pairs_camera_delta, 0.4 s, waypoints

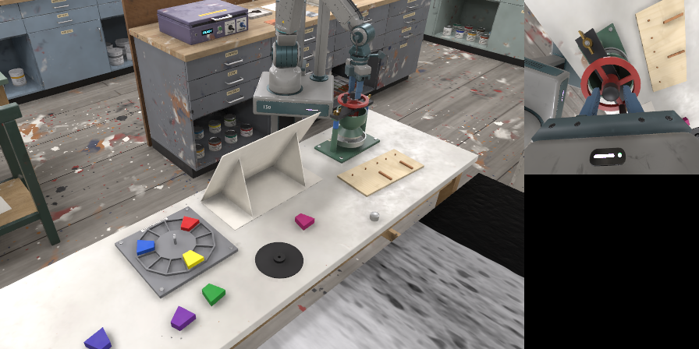R 357 -315 1674, -1 82 57, 32 54 -78, 42. Base. Camera 952, 0 -82 -58

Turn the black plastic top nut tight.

position x=+0 y=+1 z=+2 rotation rx=+0.2 ry=-41.9 rz=-29.2 | base forward=+0 left=+0 turn_left=+0.0
